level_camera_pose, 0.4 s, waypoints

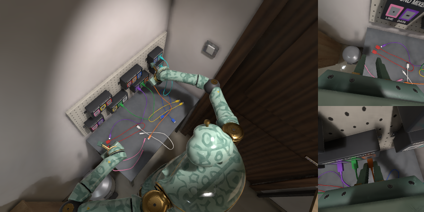R 52 1094 751, -39 87 31, 62 0 78, 15. L -177 1111 270, -37 87 33, 66 -1 75, 30. Base. Camera 2103, 10 89 45, 99 -11 0
R513773438461587531562500578015 L456778317463587533566499575030 B500500500

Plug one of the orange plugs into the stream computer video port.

R512774439460586531563500578000 L455778318463587533566499575030
